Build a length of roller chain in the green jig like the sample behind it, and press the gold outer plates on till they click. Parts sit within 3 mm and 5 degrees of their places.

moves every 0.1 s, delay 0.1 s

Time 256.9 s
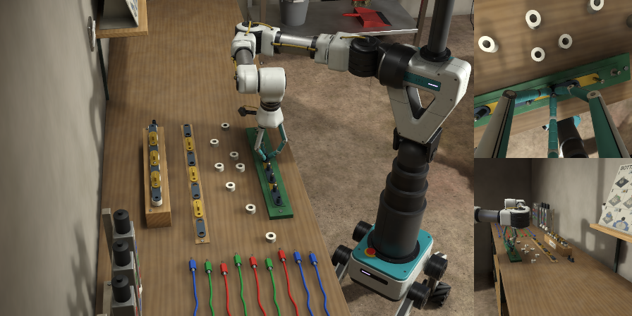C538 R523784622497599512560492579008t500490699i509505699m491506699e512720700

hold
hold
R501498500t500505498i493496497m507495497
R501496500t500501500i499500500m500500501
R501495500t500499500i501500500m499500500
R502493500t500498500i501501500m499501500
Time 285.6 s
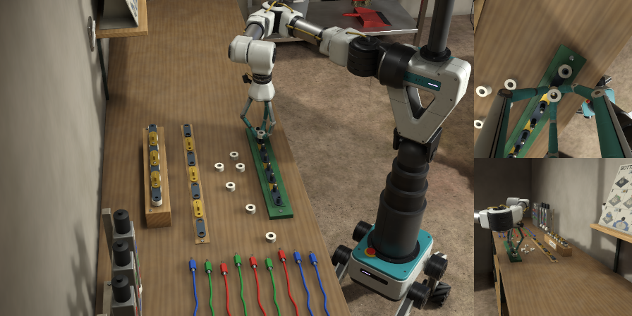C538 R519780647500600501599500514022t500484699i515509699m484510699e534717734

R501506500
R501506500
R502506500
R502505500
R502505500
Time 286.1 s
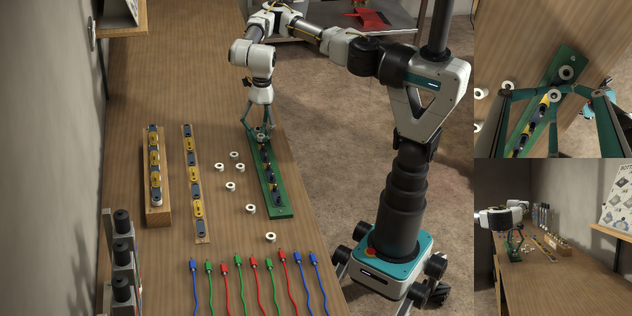C538 R519783647500600501599500514022t500484699i515509699m484510699e534717734

R501505500
hold
hold
hold
R502498500t500507498i488494496m512494496
R502497500t500503499i495498498m505497498
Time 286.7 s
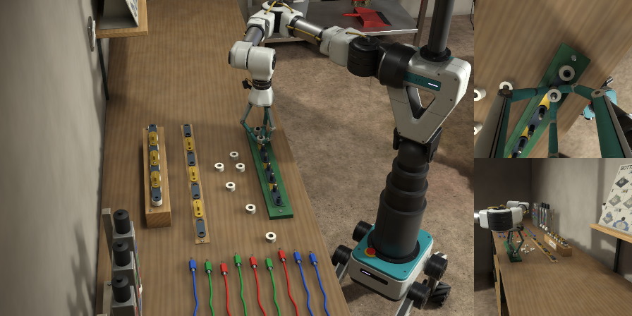C538 R519785647500600501599500514022t500484699i515509699m484510699e534717734

R502495500t500499500i501500500m499500500
R501494500t500499500i501500500m499501500
R501490500t500498500i501501500m499501500
R501485499t500498500i502501500m498501500
R500474498t500495500i504502500m496502500
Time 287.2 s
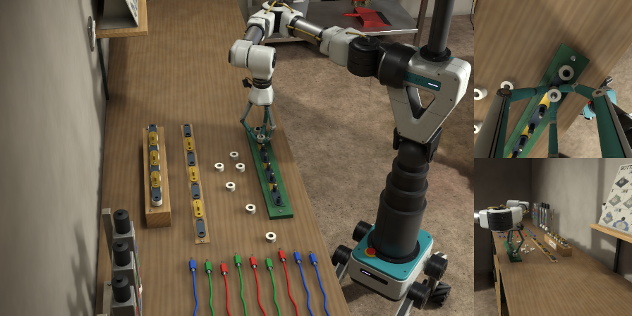C538 R519784647500600501599500514026t500482699i517510699m482511699e534717734

R496466496t500492500i506503500m494503500
R480475485i505503500m496502500
R464491474t500496500
R452508467
R452516466t500499500
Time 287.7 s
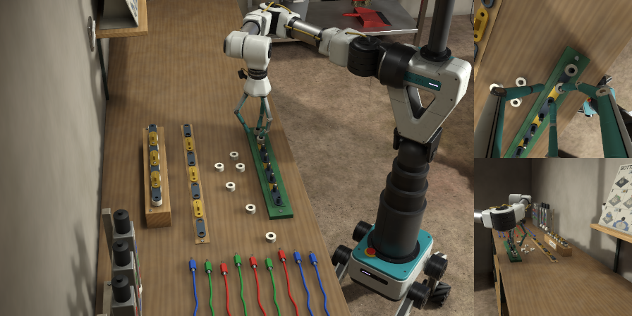C538 R514775643500600500599500514041t500474699i523513699m477514699e529717729

R462518474
R473516481
R485511490
R494505495
hold
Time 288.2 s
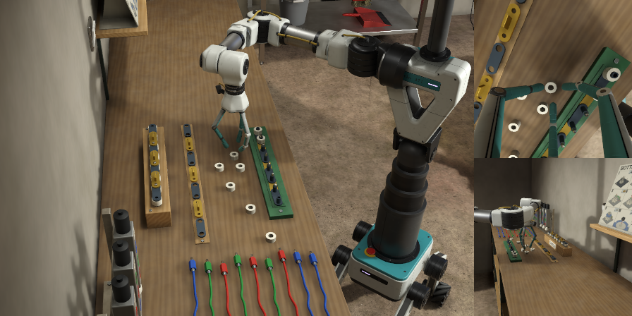C538 R498782633501600501599499514041t500473699i524513699m477514699e521718718

hold
hold
hold
R502508500i499500500
R502517500t500504499i494497498m506497499
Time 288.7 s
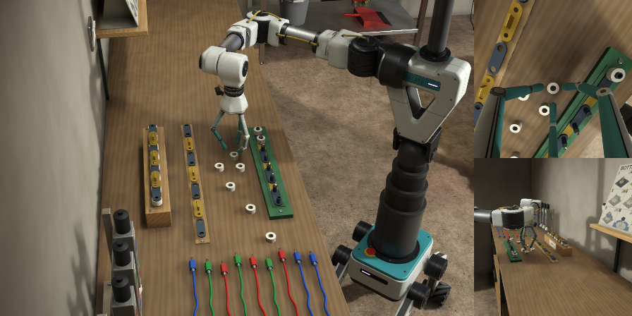C538 R497782632500600501599500514041t500473699i524513699m477514699e521718717

R502521501499499500500t500501500i498499500m501499500
R501519501t500501500i498499500m502499500
R501513501t500505499i494496499m506496499
R501509500t500500501i499500500m500499500
R501504500t500504500i495497499m505497499
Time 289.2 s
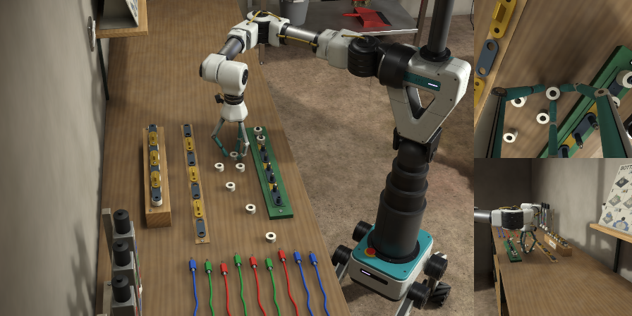C538 R497790632500600500599500515030t500477698i518510698m482510698e521719718

Rt500498501i504502501m496502501
Rm497502501
R502499500
hold
hold
Rt500504500i496498500m504498500
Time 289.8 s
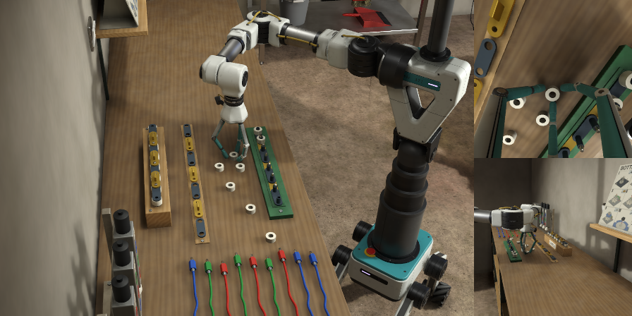C538 R497791632500600500599500515035t500476699i521512699m479512699e522719718

hold
Rt500505500m504498500
Rt500504500i496498500m504498500
Rt500504500m504498500
Rt500499500i496498500m500500501
Rt500503499i496498499m505497499
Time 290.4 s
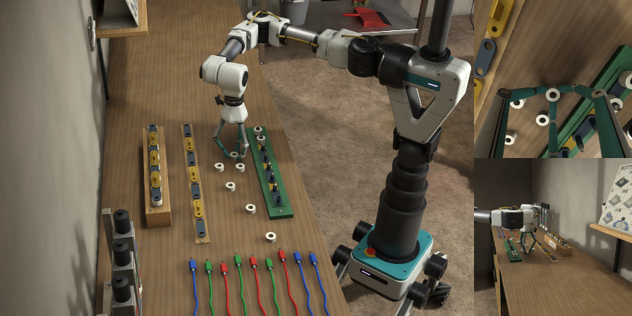C538 R498791632500600500599500515025t500481700i516509699m484510700e522719718

Rt500508497i491495496m510494496
Rt500511497i490494496m513493495
hold
R501497500i490494496m512493495
R501493500i489494496m512492495
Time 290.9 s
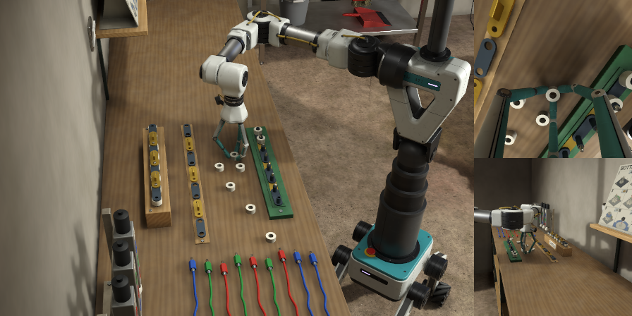C538 R497791632500600500599500515022t500483699i515509699m485510700e522719718

R504485500m512491495
R508475500
R520465499t500509497i488494496m513491495
R537459498
R553461498t500510497
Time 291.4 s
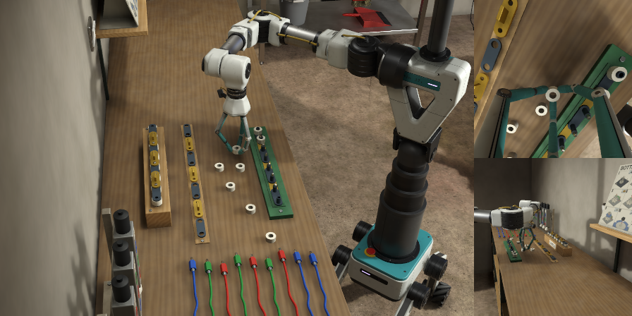C538 R501783632500600499599500514022t500483699i515509699m484509699e522718719

R563469498501500500500
R558484498
R543502499
R525511499
hold
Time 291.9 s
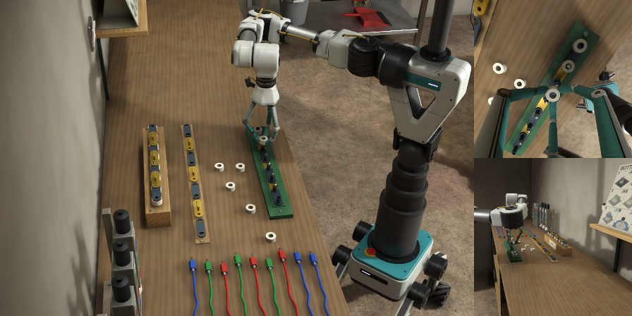C538 R521774631499600500599501515022t500483699i515509699m484509699e522717719

hold
R502500500
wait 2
R501499501
R499500503
R498500505
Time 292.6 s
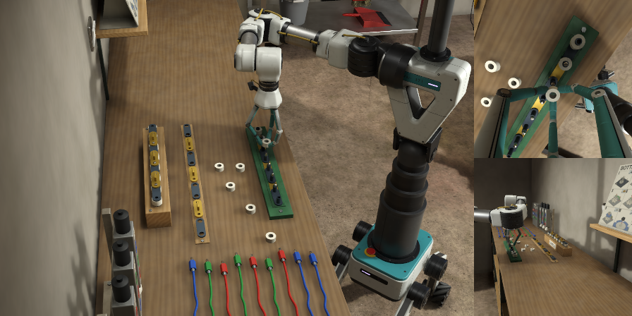C538 R523777632500600500599500515022t500483699i515509699m484509699e522717719

R497500506
R497500506
R497500505
R498500505
R499502504
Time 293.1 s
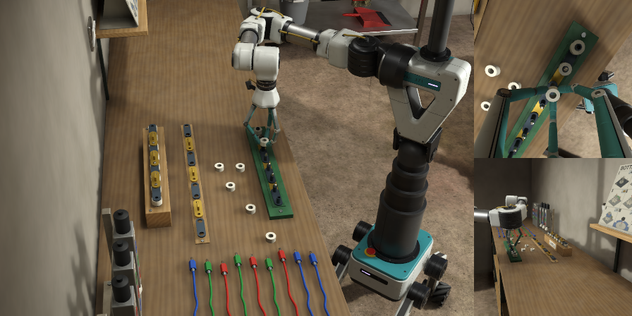C538 R522778634500600500599500515022t500483699i515509699m484509699e523717721

R500504502
R501506501
R501506500
R502506500
R502506500
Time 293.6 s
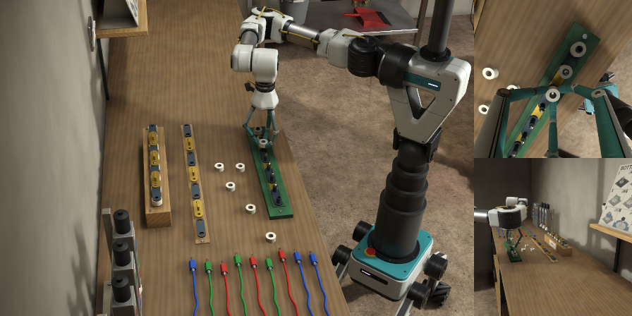C538 R521780635500600500599500515022t500483699i515509699m484509699e524717722

R502506500
R501506500
R501506500t500509497i488494496m514491494
R501506500
R502506500
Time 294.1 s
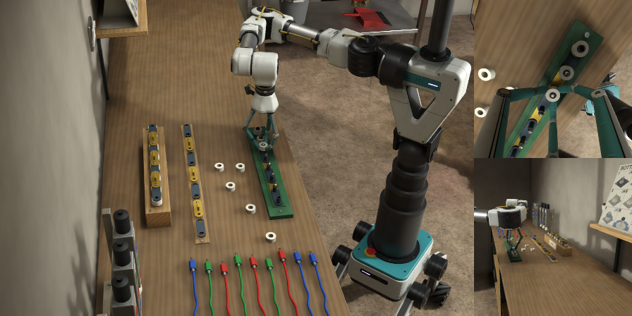C538 R521783635500600500599500515022t500483699i515509699m484509699e525717723

R502506500
hold
hold
hold
R501498500t500506498i491496497m510493496
R501497500t500502499i497499499m503498499
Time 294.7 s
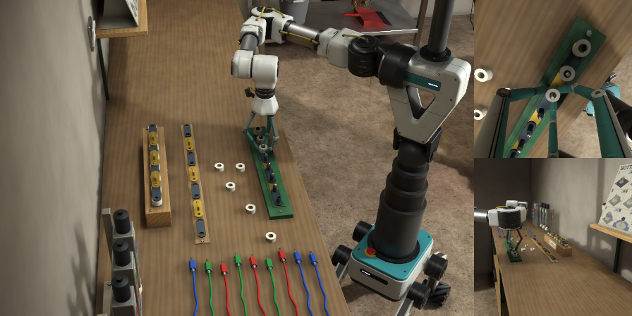C538 R521785635500600500599500515022t500483699i515509699m484509699e525717723

R501496500t500499500i501500500m499500500
R502494500t500499500i501501500m499501500
R502490500t500498500i502501500m499501500
R501485499t500498500i502501500m498501500
R500473498t500494500i506503500m495503500
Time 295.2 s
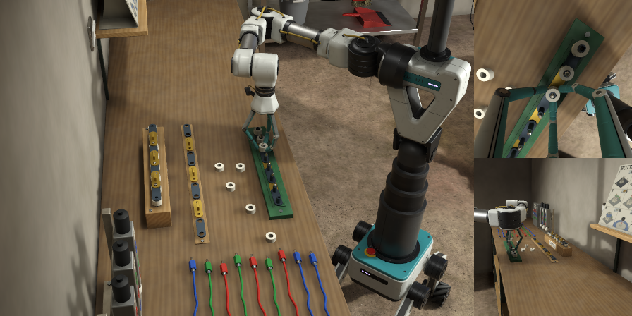C538 R521783635500600500599500515027t500480699i517510699m482510699e525717723

R497466495t500494500i506503500m495503500
R483474483m496502500
R468491469t500497500m498501500
R459508460t500498501
R459517460t500499501
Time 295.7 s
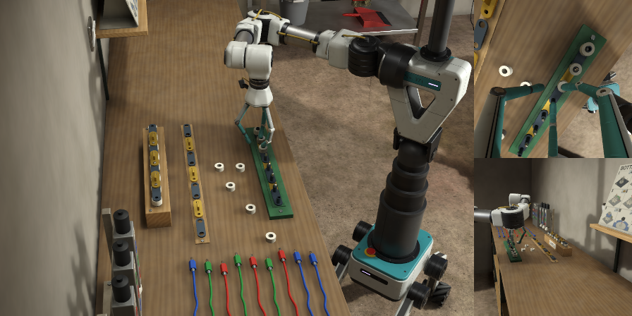C538 R514775628500600500599500515040t500473699i523513699m477513699e521718717

R467518468
R477516478
R487510487
hold
hold
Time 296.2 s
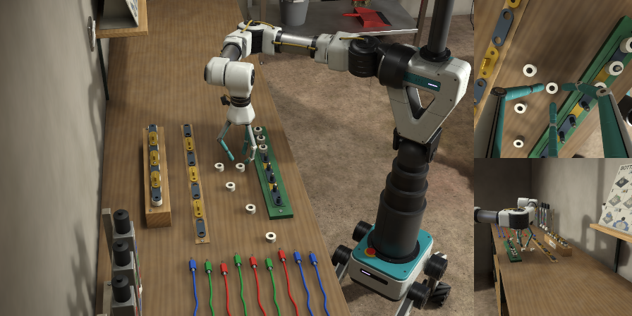C538 R503782618501600501599499515041t500473700i523513699m477514699e514721704

R502499500
hold
hold
hold
R502508500t500503500i499499500m502499500
R502517501t500504499i497498499m504498499
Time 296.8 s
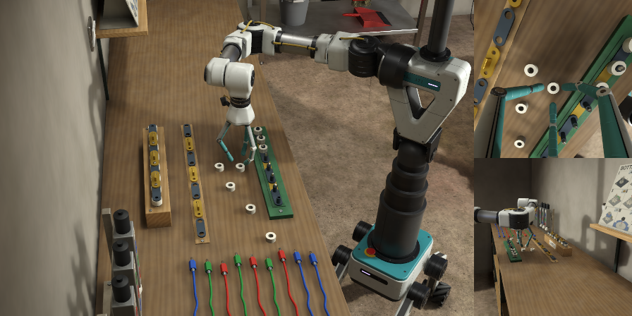C538 R502782617500600500599500515041t500473700i523513699m477514699e514721704

R502522501t500508498i491495498m509495498
R501519501t500501500i499500500m501499500
R501514500t500504499i496498499m504497499
R501509500t500496502i504503502m496502502
Rt500497501m497502501
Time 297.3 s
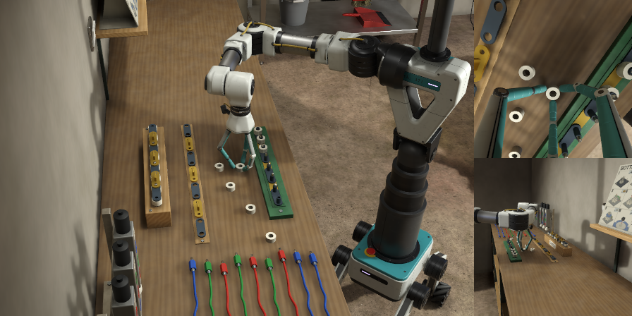C538 R502790617500600500599500515028t500479698i518510698m482510698e514722705

R502501500
Rt500499500
R502499500
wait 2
Rt500506500i496497500m504498500
hold
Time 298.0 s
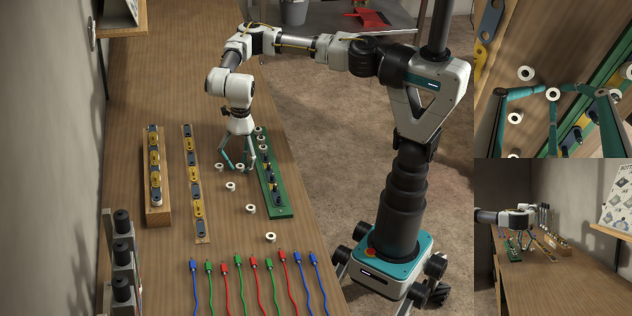C538 R502791617500600500599500515036t500475700i521512700m479512700e514723705

Rt500506500i496497500m504498500
Rt500506500i495497500m504497500
Rt500506500m504497500
Rt500501500i499500500m501500500
Rt500505498i494496497m506497498
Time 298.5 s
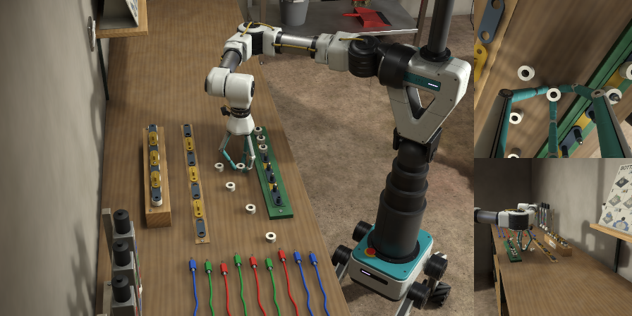C538 R502791617500600500599500515024t500483700i517510700m483510700e514723705

Rt500509496i488492495m511494495
Rt500512496i484490494m515491495
Rt500511496m514492495
R501497500
R501493500
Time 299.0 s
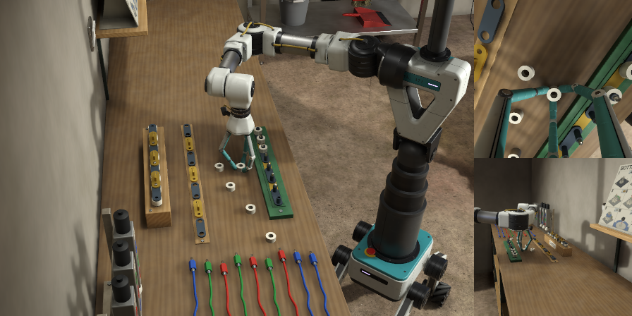C538 R502791617500600500599500515022t500484699i516510700m485509699e514723705

R503485500i485491495
R505474500
R516464501
R531456502
R548458504
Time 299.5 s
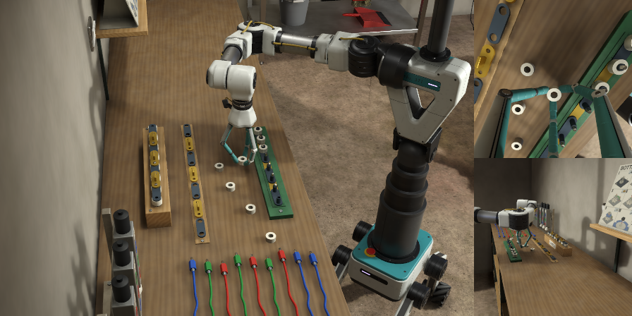C538 R504784617500600500599500514022t500485699i516510700m485509699e514722705

R559468505
R555486505
R539505503
R522513502
R510512501
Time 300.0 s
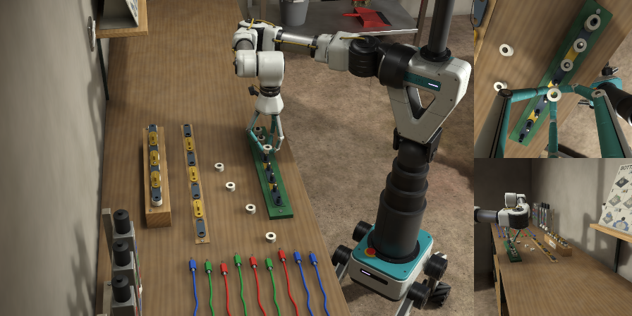C538 R523774619499600500599501515022t500485699i516510700m485509699e514720705

Re502497505
hold
Rt500510497i485490494m514494495
hold
hold
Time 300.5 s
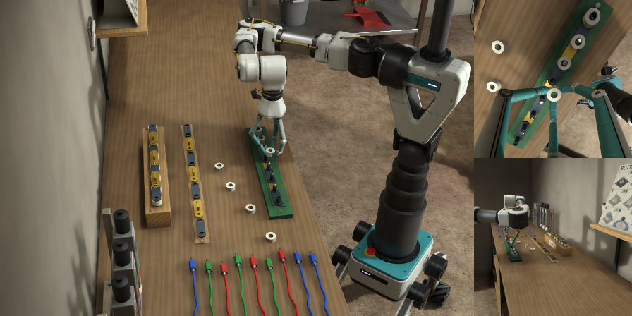C538 R526777619500600500599500515022t500485699i516510700m485510699e514720705

hold
R499499501
R498499503
R496500505
R496500505
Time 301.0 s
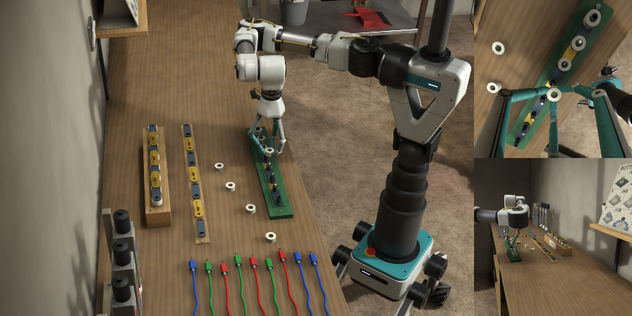C538 R525777619500600500599500515022t500485699i516509700m485510699e514720706

R496500505
R497500505
R498502504
R499504503
R501505501
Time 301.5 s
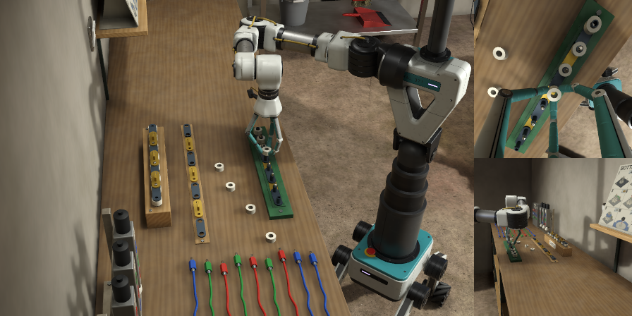C538 R523778621500600500599500515022t500485699i516509700m485510699e516719708

R501506500t500509497i484491494m513492495
R502506500
R502506500
R502505500
R501505500
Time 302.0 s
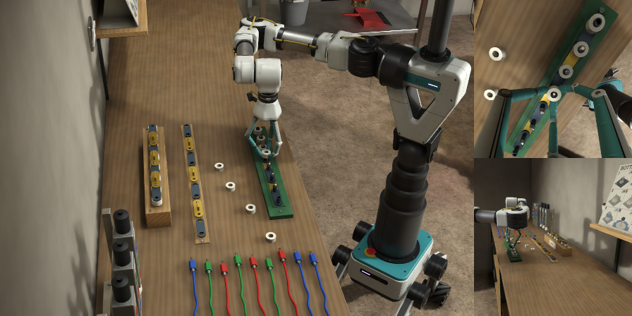C538 R523781622500600500599500515022t500484699i516509700m485509699e516720709

R501506500
R501506500
R502506500
R502506500
R502504500
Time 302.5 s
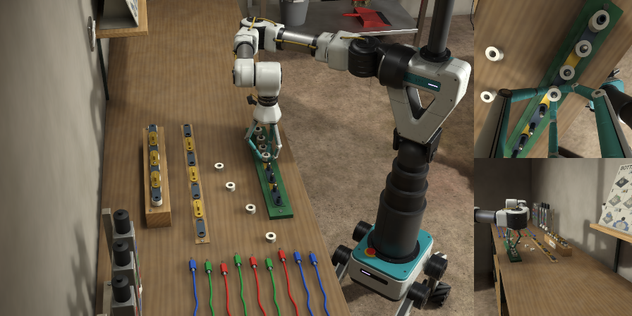C538 R523784622500600500599500515022t500484699i516509699m485509699e516720709

hold
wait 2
Rt500506498i490494496m509496497
R501497500t500501499i498499499m502499499
R501495500t500499500i501500500m499500500
R501493500t500499500i501501500m499501500
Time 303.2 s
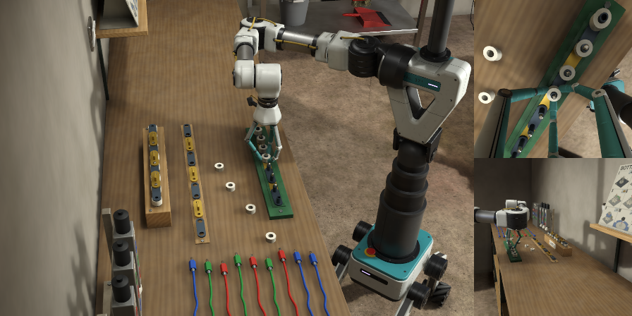C538 R523785622500600500599500515023t500484699i517510699m485510699e516720709

R502490500t500498500i501501500m498501500
R502485500t500498500i502501500m498501500
R500474500t500493500i505503500m494503500
R495466500t500492500i505503500
R477473497
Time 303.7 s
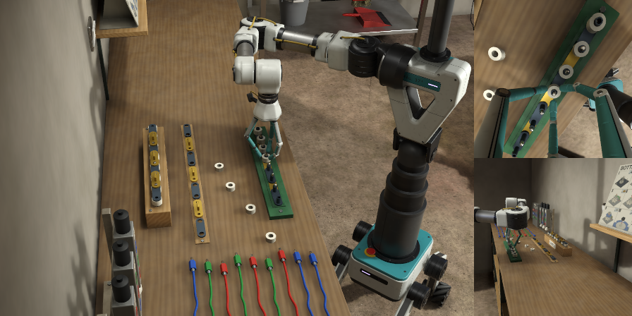C538 R523782622500600500599500515029t500481699i519511700m482511699e516720709

R456487495m498501500
R440502494t500499501
R435510494
R437513494
R442514494
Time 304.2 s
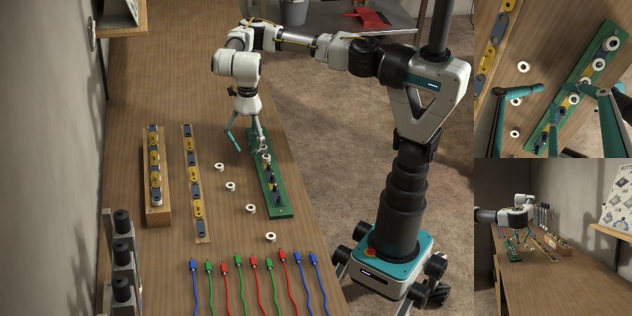C538 R505776620501600500599499515041t500473700i523514700m477514699e515720706

R454514495
R467513497
R482508499
hold
R499500499
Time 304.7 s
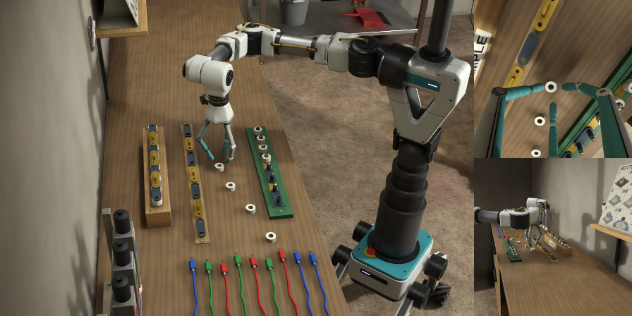C538 R486782618501600501599499515041t500473700i523514700m477514699e513722702

hold
hold
hold
R502508500t500502500i498499500m501499500
R502516500t500507498i493496498m507496498
R502521501t500502500i498499500m501499500
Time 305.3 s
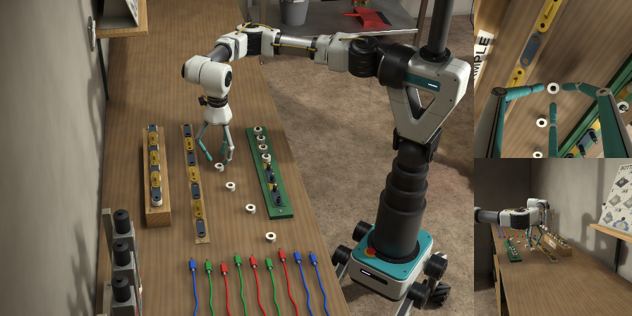C538 R486783617500600500599500515041t500473700i523514700m477514699e513722701

R501519500499501500500t500503499i497498499m503498499
R501514500t500498501i502501501m498501501
R501509500
hold
R502501500
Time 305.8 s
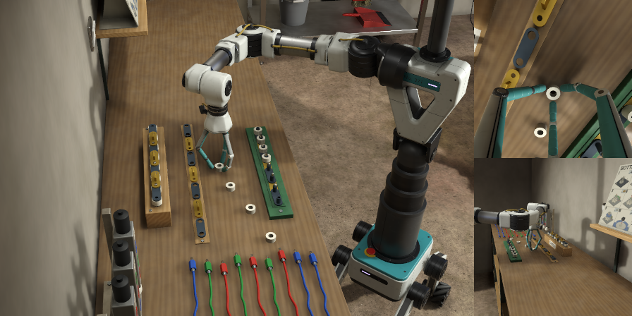C538 R486790617500600500599500514035t500476700i520512699m479512699e513723702

hold
hold
hold
Rt500503500i498499500m502499500
Rt500506500i496497500m504498500
hold
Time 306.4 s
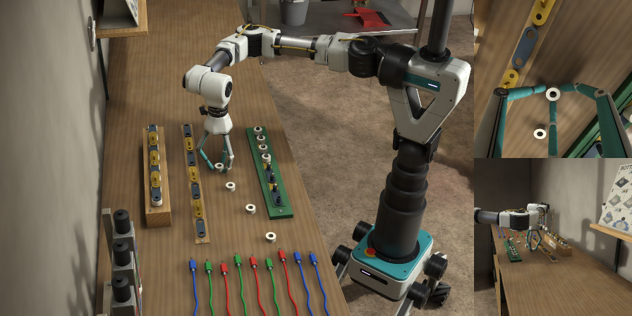C538 R486791617500600500599500514033t500477700i520512699m480512699e513723703

Rt500506500i496497500m504498500
Rt500506500i496498500m503498500
Rt500501500i499500500m504498501
Rt500503498i496497498m503498499
Rt500507497i490493496m509495497
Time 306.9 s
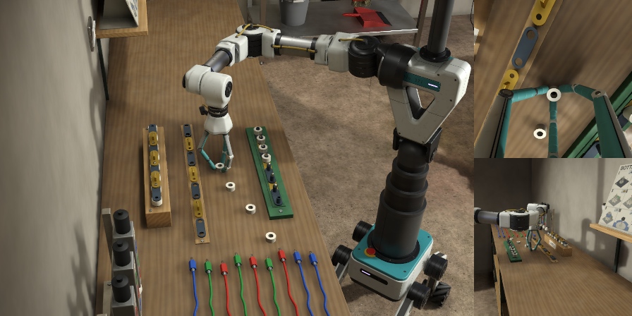C538 R486791617500600500599500514025t500483700i517510700m484510700e513723703

Rt500511496i487492495m511493495
Rt500508498i489494497m509495497
R501498500
R501495500i489493496
R503491500m509495497
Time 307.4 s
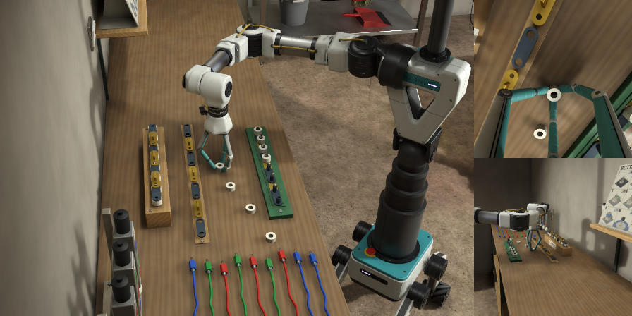C538 R486791617500600500599500514022t500484699i516510700m484509699e513723703

R510484498e500493501
R521478495e500493500
R538473490
R553472486
R564473482m510495496
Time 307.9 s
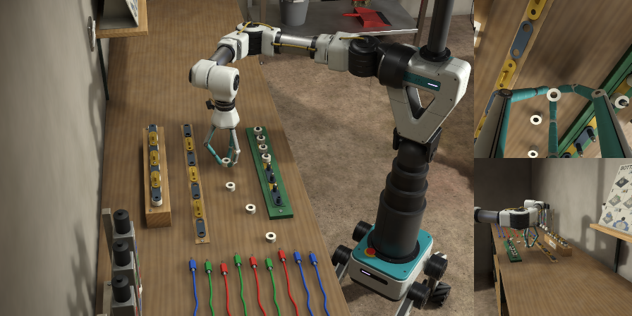C538 R493784615500600499599500514022t500484699i516509699m484509699e513721702

R568475481t500508498i489492496
R569479481m511495496
R566484483t500509497i487492495
R552495487t500510497i486492495m512494496
R537504491
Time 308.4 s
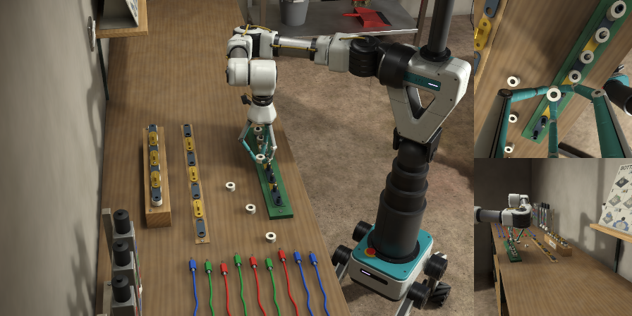C538 R518776609499600499599501514022t500484699i516509699m485509699e511721695

R520507495
Rt500510497i485491495m513493496
hold
hold
hold
R501499501
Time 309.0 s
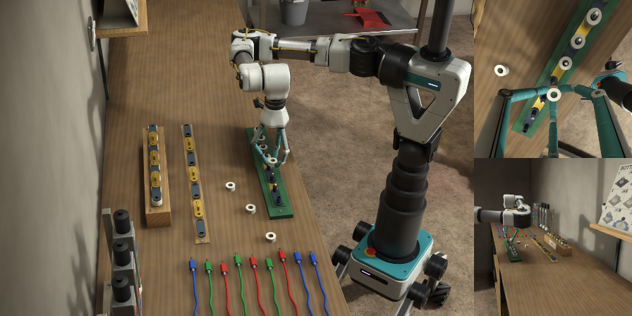C538 R527777606500600500599500514022t500484699i516509699m485509699e509722691

R500499502
R498499504
R497500505
R497500506
R497500505
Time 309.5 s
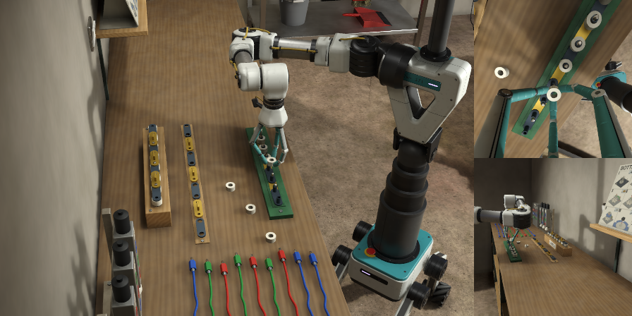C538 R526777607500600500599500514022t500484699i516509699m485509699e510722693

R497500505
R498502504
R499504503
R501505501
R501506500
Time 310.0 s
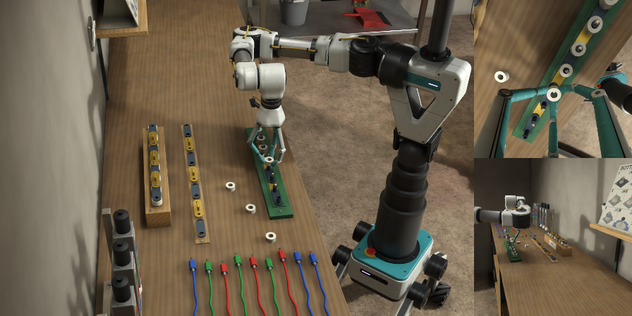C538 R524778609500600499599500514022t500484699i516509699m485509699e511722695

R502506500
R502506500
R502506500
R501506500
R501506500
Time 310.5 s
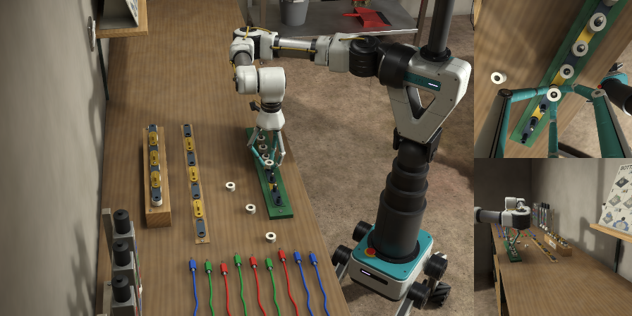C538 R524782609500600500599500514022t500484699i516509699m485509699e511723696

R501506500
R502506500
R502505500
R502504500
hold
